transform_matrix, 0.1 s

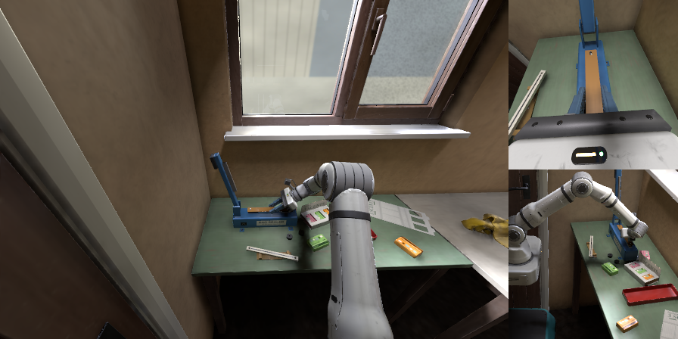R 642 170 94, -14 78 -61, 98 18 1, 28. Camera 13 164 688, 85 13 -51, 15 -99 0
matrix: -0.113 0.984 -0.138 0.642 0.595 0.178 0.784 0.170 0.796 0.006 -0.605 0.094; gripper: 0.028

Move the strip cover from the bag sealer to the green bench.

matrix: -0.113 0.984 -0.138 0.641 0.594 0.178 0.784 0.170 0.796 0.007 -0.605 0.113; gripper: 0.024
